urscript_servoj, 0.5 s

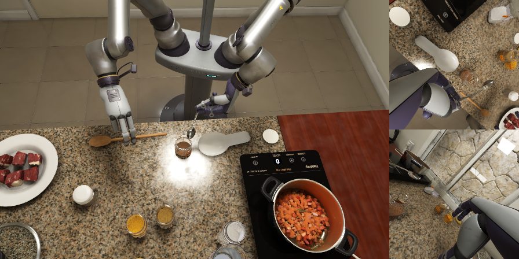R joints -14 31 74 4 24 -36, 680 -139 175, 35 11 -93, 76 55 35, 90, tips 16 -2 137, 27 104 138, 6 104 138, -11 30 88. L joints -18 19 92 9 48 111, 541 77 181, 30 -91 -29, -10 -33 94, 0, tips 17 -45 136, 23 -59 138, 6 -58 137, -11 -28 71. Camera 1029 119 945, -47 -5 -88, -21 98 6
servoj([-0.2422, 0.5473, 1.2989, 0.0758, 0.4265, -0.6261]) # right
rq_move(39) # right
set_thumb([0.016, -0.002, 0.137]) # right
set_index([0.027, 0.104, 0.138]) # right
set_middle([0.006, 0.104, 0.138]) # right
set_ring([-0.011, 0.030, 0.088]) # right
servoj([-0.3135, 0.3394, 1.6052, 0.1611, 0.8362, 1.9440]) # left
rq_move(255) # left
set_thumb([0.017, -0.045, 0.136]) # left
set_index([0.023, -0.059, 0.138]) # left
set_middle([0.006, -0.058, 0.137]) # left
set_ring([-0.011, -0.028, 0.071]) # left

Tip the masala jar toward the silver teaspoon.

servoj([-0.2555, 0.4380, 1.5982, 0.2757, 0.0875, -0.3358]) # right
set_thumb([0.017, -0.002, 0.137]) # right
set_index([0.027, 0.105, 0.138]) # right
set_middle([0.005, 0.105, 0.138]) # right
servoj([-0.0237, 0.2556, 1.5472, 0.5655, 1.0734, 1.7458]) # left
set_thumb([0.016, -0.058, 0.131]) # left
set_index([0.022, -0.050, 0.134]) # left
set_middle([0.005, -0.054, 0.135]) # left
